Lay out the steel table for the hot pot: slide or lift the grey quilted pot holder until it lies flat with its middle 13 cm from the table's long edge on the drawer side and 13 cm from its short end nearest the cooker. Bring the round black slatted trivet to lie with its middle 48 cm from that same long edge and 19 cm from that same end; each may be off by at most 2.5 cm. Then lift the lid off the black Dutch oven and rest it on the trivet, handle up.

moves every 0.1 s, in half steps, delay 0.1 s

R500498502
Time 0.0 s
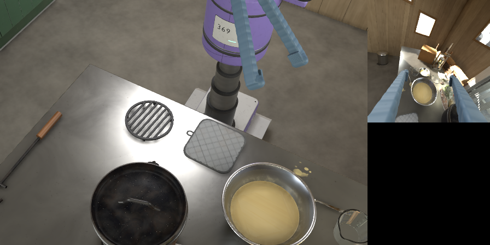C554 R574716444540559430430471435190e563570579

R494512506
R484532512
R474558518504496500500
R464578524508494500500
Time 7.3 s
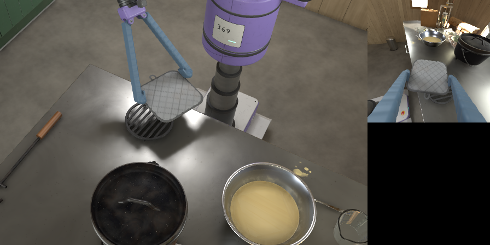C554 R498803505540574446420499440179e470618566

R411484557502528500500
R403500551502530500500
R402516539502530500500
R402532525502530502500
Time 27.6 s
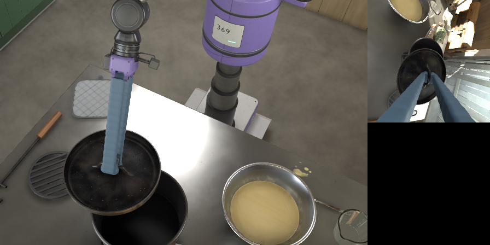C554 R461769407486583446479444420009e520602522

R433470589500510500500
R429468585500508502500
R429472583500508502500
R429486583502508504500
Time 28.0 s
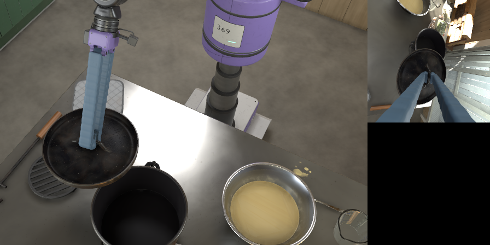C554 R445766424484583447473444421009e514598533

R425502571500512502500
R429526561502510500500
R431550541500510502500
R438564521502512502500
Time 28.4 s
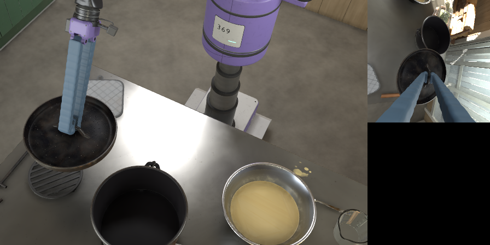C554 R427771438480583447470444423009e505601539

R460578504502508500500
R464580492500508502500
R470582488500508500500
R474580484500506500500
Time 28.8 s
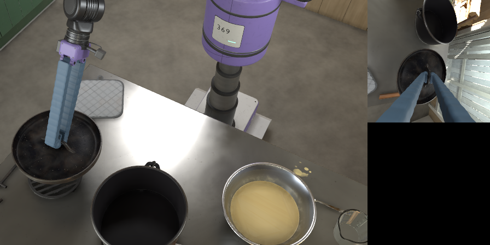C554 R416792437475583450464444426009e492614531

R478572484
R478562488498504500500
R488542494
R502526500
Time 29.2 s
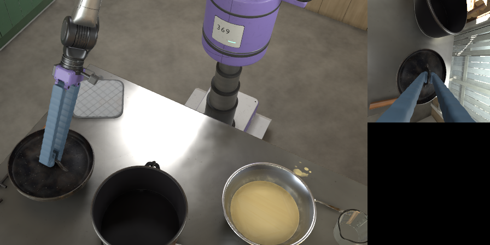C554 R409812433474583451461444427009e482630522

R506514500
R508512504
R512508504
R506496504
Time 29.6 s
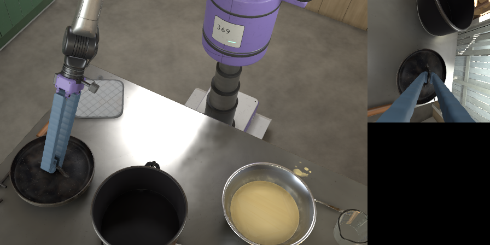C554 R409820432475583451461445427009e479637519

hold
R506484506500500500500
hold
hold
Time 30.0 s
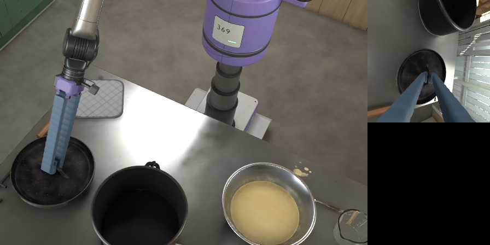C554 R409821432474583451461445426009e479639519

R504492502498500502510
R504492502498500500509
hold
hold
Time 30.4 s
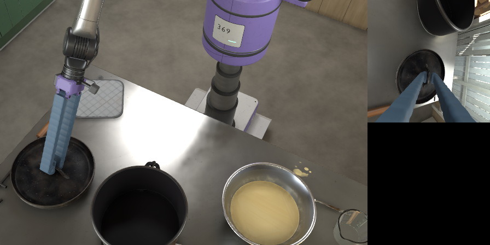C554 R409819432474583450461444427018e479639519

R504500506500500500507
R506480512
R508458522500500500527
R512440528
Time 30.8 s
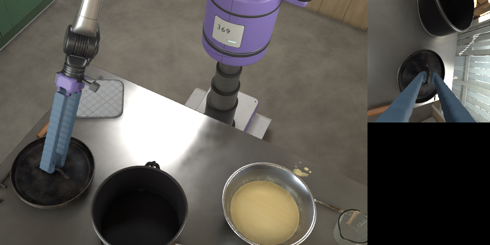C554 R410817434474583450461444427030e479637520

R518428532502498500536
R520414536
R522404538500500498540
R523404540500500498529
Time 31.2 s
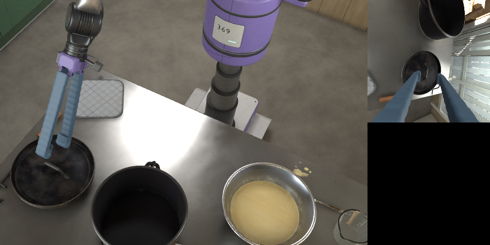C554 R413800441473583450462444427082e485624527

R524410538502500498527
R518430528
R514452522
R508476512
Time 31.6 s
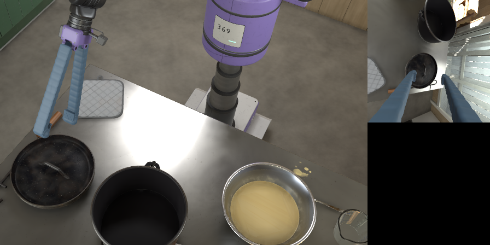C554 R416783447473583450462444427120e494609537

R504492504
hold
hold
hold
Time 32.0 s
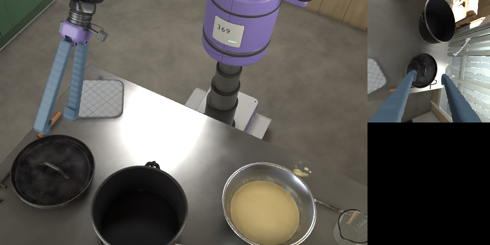C554 R417781448474583451461444426120e496606539

hold
hold
hold
hold
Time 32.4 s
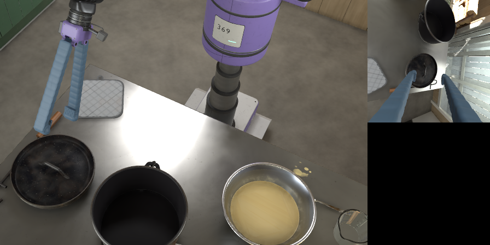C554 R417781448474583451461444426120e496606539

hold
hold
hold
hold
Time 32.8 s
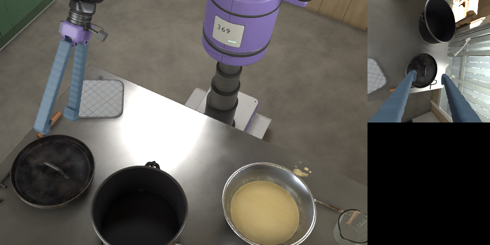C554 R417781448474583451461444426120e496606539

done
